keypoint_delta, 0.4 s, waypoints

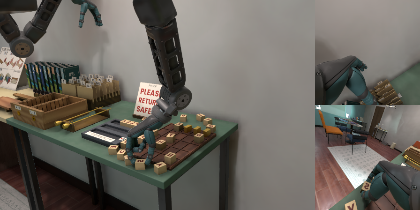R -73 408 737, -5 97 -25, -98 0 18, 15, tips 15 26 125, 15 69 125, 7 43 74, -10 40 66. L -320 24 1380, 0 100 0, -63 0 -78, 96, tips 15 12 123, 21 -106 124, 4 -106 125, -13 -107 122. Camera 1235, -2 31 95, 100 6 0

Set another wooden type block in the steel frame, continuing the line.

R500498500485500503514500498t501511497i501489497m500500497r500500497 L500500500
